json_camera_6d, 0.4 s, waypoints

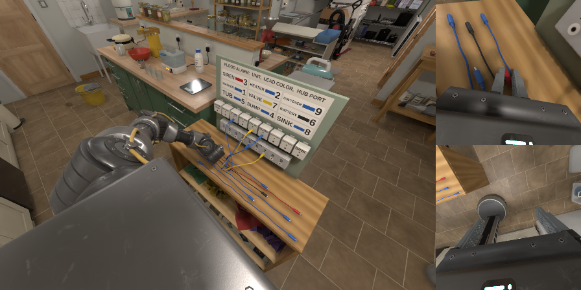R 510 306 129, 0 68 73, 67 54 -51, 110. L -40 17 973, -13 -11 99, 99 -12 11, 16. Base. Head 48 47. Camera 745, 0 -68 -73
{"right": {"position": [0.510, 0.306, 0.129], "rotation": [0.744, -0.489, 0.455, 0.668, 0.544, -0.507], "gripper": 0.110}, "left": {"position": [-0.040, 0.017, 0.973], "rotation": [-0.106, -0.986, -0.128, 0.986, -0.121, 0.112], "gripper": 0.016}, "base": [0.000, 0.000, 0.000], "head": [0.838, 0.821]}

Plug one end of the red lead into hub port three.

{"right": {"position": [0.510, 0.306, 0.129], "rotation": [0.744, -0.489, 0.455, 0.668, 0.544, -0.507], "gripper": 0.110}, "left": {"position": [-0.044, 0.018, 0.973], "rotation": [-0.105, -0.986, -0.128, 0.986, -0.120, 0.112], "gripper": 0.007}, "base": [0.000, 0.000, 0.000], "head": [0.835, 0.821]}
